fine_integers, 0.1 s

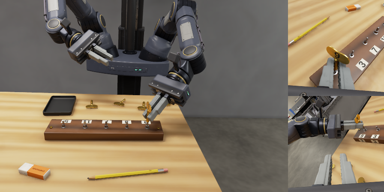R 622 -38 160, 45 85 -28, 64 -53 -55, 14. L 802 104 63, 60 -57 -57, -69 -73 0, 7. Camera 1334 72 356, -91 2 -41, 0 100 7
62219,-3816,16014,-19294,-4591,-9794,1351,80218,10429,6270,23348,-9260,12241,727

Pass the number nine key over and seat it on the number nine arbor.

62213,-3819,16016,-19292,-4592,-9795,1351,80278,10427,5953,23646,-8836,12378,0
